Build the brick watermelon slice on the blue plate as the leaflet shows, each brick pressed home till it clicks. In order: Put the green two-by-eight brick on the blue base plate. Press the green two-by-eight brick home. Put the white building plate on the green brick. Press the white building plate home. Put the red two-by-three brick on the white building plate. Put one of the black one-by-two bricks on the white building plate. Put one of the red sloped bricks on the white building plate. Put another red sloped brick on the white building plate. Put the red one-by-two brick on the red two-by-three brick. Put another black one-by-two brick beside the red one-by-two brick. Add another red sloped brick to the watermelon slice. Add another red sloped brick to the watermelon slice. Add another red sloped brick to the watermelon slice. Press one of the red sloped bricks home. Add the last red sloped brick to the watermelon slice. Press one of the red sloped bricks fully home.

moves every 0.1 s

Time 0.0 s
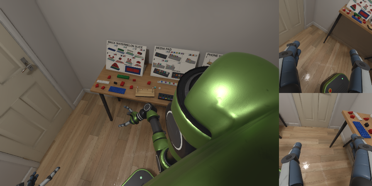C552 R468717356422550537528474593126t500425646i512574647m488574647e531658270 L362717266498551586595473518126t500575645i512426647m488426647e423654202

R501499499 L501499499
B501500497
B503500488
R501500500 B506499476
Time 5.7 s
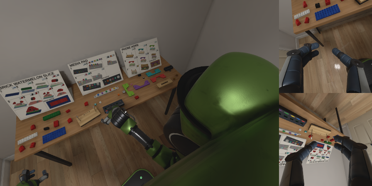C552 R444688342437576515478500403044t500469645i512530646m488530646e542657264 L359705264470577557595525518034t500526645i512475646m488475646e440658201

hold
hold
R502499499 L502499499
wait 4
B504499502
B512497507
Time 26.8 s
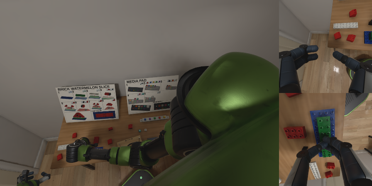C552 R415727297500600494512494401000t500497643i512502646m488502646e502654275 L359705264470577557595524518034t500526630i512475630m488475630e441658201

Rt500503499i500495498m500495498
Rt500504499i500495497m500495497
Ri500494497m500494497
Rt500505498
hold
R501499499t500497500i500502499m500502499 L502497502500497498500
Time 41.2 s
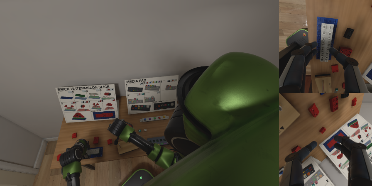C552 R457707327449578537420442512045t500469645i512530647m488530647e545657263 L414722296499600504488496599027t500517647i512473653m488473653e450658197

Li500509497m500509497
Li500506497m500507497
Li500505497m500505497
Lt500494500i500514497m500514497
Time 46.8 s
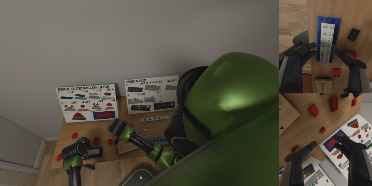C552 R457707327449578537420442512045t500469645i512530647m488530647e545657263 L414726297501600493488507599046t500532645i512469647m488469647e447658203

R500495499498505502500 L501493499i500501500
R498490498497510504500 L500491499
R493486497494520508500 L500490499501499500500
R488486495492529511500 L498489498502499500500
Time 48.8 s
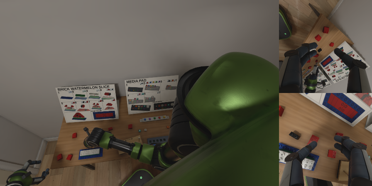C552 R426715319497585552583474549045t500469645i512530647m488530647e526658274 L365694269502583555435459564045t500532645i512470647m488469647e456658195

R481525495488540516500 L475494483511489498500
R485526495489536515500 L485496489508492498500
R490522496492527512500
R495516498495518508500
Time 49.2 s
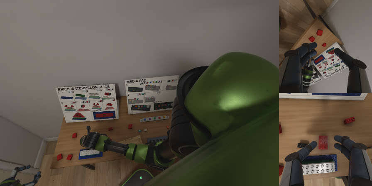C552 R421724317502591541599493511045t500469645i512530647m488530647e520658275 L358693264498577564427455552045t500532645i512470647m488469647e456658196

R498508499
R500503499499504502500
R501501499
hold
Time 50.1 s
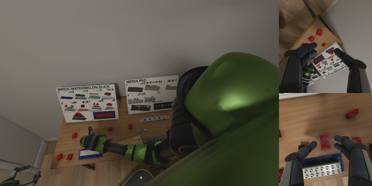C552 R420727317502592539600497503045t500469645i512530647m488530647e519658275 L358693264498576564427455551045t500532645i512470647m488469647e456658196

R500511500
R500515500
R500516499
R501514499
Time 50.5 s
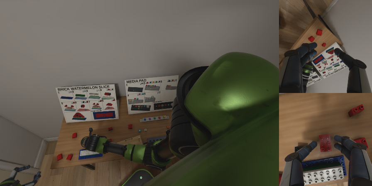C552 R420732317502592539600497503045t500469645i512530647m488530647e518657276 L358693264498576564427455551045t500532645i512470647m488469647e456658196

R501510499
R501506500
R501503500
hold
Rm500499500
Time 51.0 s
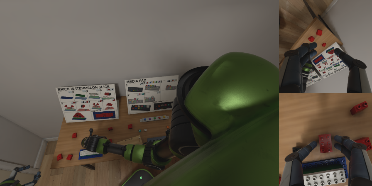C552 R419734317502592539600497503045t500469645i512530647m488531646e517657276 L358693264498576564427455551045t500532645i512470647m488469647e456658196

hold
hold
Rt500505500i500494500m500495500
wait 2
Rt500504500i500494500m500495500
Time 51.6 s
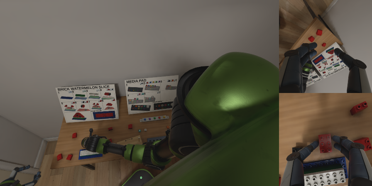C552 R419734317502592539600497503037t500473645i512525647m488529647e516657276 L358693264498576564427455551045t500532645i512470647m488469647e455658196

Rt500504500i500495500m500495500
Rt500504500i500494500
Rt500501500i500498500m500495500
Rt500499500i500499499m500495500
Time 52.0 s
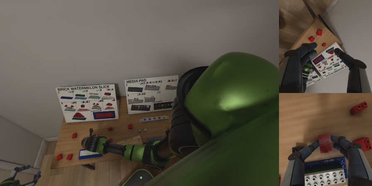C552 R419734317502592539600496503032t500476645i512522647m488528647e516657276 L358693265498576564427455551045t500532645i512470647m488469647e455658196

Rm500495500
Rt500501500i500498499m500499500
Rt500510497i500492498m500494498
Rt500518494i500486496m500487497
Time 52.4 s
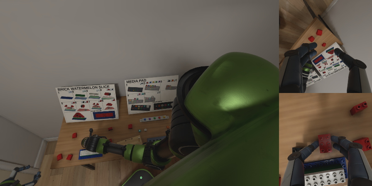C552 R419734317502592539600496503031t500476645i512521646m488527647e516657276 L358693264498576564427455551045t500532645i512470647m488469647e455658196

Rt500523491i500481494m500482495
Rt500520492i500480493m500486496
Ri500479493m500486496
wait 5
R502499499
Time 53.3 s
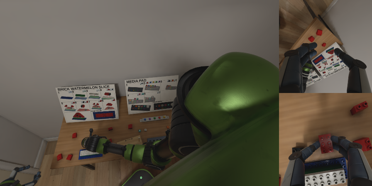C552 R420734317502592539600497503026t500480644i512522647m488523646e517657276 L358693264498576564427455551045t500532645i512470647m488469647e456658196

R503496499500499500500
R506488497500496500500t500517494i500481493m500488497
R510478495500492500500t500513496i500484495m500492498
R513468491500485500500
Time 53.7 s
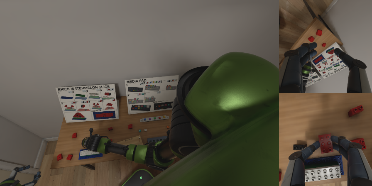C552 R422730316500592539600497509026t500479644i512521647m488523646e520658275 L358693264498576564427455551045t500532645i512470647m488469647e456658196

R516463487500476500500
R513463483500469500500t500516494i500482494m500490497
R510468481500465501500t500518493i500481493m500488497
R505476480500463501500t500520492i500479492m500486496
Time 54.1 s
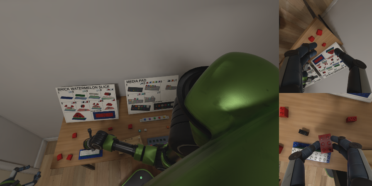C552 R425718311486592537591497542026t500479644i512521647m488523646e530658273 L358692264498576564427455551045t500532645i512470647m488469647e455658196

R502482481500463500500
R499487482500463500500m500487496
R498491483500463500500
R496496483499463500500
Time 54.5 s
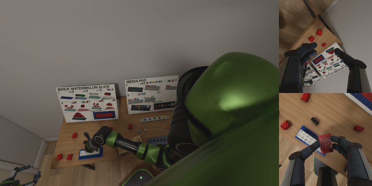C552 R424714304472592528565496576026t500479644i512521647m488523646e533658272 L358693264498576564427455551045t500532645i512470647m488469647e456658196

R494499483499463500500
R491502484499463500500
R489506486500463500500
R486511488500464500500
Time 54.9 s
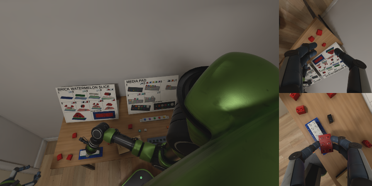C552 R421715299463592514528497596026t500479644i512521647m488523646e527658274 L358693264498576564427455551045t500532645i512470647m488469647e456658196

R483516489500464500500
R482518492499469500500
R483518496499476500500
R487515499499484500500
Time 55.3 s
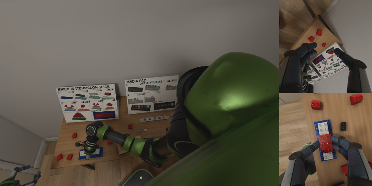C552 R415722296461592501495497600026t500479644i512521647m488523646e516657279 L358693264498577564427455551045t500532645i512470647m488469647e456658196

R492511501500491500500t500514495i500483494m500491498
R497506501t500513496i500484495m500492498
hold
hold
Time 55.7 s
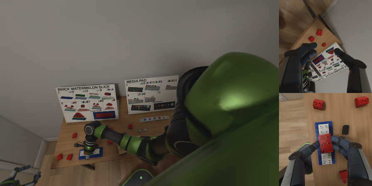C552 R413724297461592498489497599027t500479645i512521647m488523646e511656281 L358693264498576564427455551045t500532645i512470647m488469647e456658196

hold
R500500498500503500500
R500501497500507500500
R500502497
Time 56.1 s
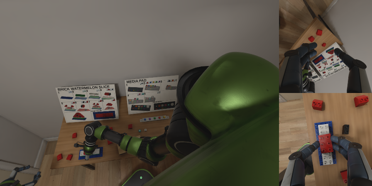C552 R413724296461592500493497600027t500479645i512521647m488523646e512656281 L358693264498576564427455551045t500532645i512470647m488469647e456658196

R500503498
R501502499
R501503500
R501504500
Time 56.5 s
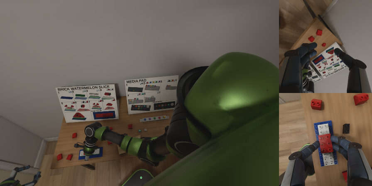C552 R413725296461592501495497600027t500479645i512521647m488523646e512656280 L358693264498576564427455551045t500532645i512470647m488469647e456658196

R500507500
R500509500t500515495
R500511500t500517493i500482493m500490497
R500512500t500519493i500480493m500488497
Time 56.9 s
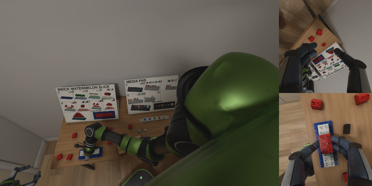C552 R412726296460592501495497600026t500479644i512521646m488523646e511656281 L358693265498576564427454551045t500532645i512470647m488469647e455658197

R500514500t500520492i500479492m500487496
R499512500t500519493
Rt500520492i500481494m500486496
hold
hold
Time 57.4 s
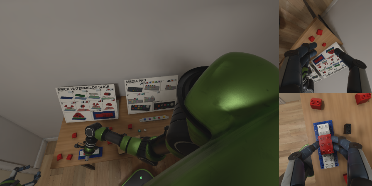C552 R411727296460592501495497600025t500480643i512521646m488523645e510656281 L358692265498576564427454551045t500532645i512470647m488469647e455658197

R500505500t500510497i500490497m500493498
R501500500t500500501i500499500m500499500
Rt500498500i500501500m500501500
R501500500t500497500i500502500m500502500
Rt500497500i500503500m500504500
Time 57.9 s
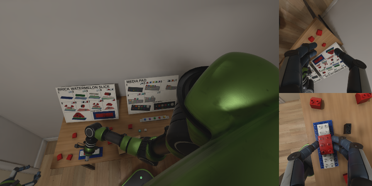C552 R413727296461592501495497600030t500477644i512523646m488524646e511656281 L358693264498577564427455551045t500532645i512470647m488469647e456658196

R501498499t500497500i500504500
R502495499500501500500i500503500m500502500
R501490500500502500500t500497500i500504500
R500480501499505498500t500497501m500501501
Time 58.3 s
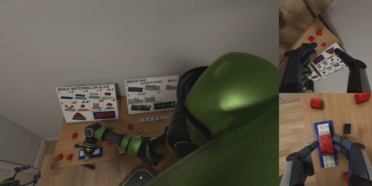C552 R412726296461592501496497600037t500474644i512527646m488527646e512656280 L358692264498576564427455551045t500532645i512470647m488469647e456658196

R498471503497509497500t500497501
R495466506494516494500m500501501
R493468509491522492500t500498501m500501500
R491478512490527491500
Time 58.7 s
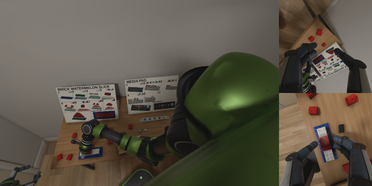C552 R411717298466594502511502599041t500471645i512529646m488529647e511656281 L358693264498576564427455551045t500532645i512470647m488469647e456658196

R490490514491530491500
R490501516492531490500
R491507517493532490500
R492509517493532490500
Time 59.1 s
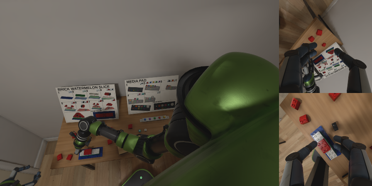C552 R408715303478598502545509589042t500470646i512529646m488529646e507655283 L358693264498576564427455551045t500532645i512470647m488469647e456658196

R492510517494532491500
R492510517495532491500
R492510517496532491500
R493510517497532491500
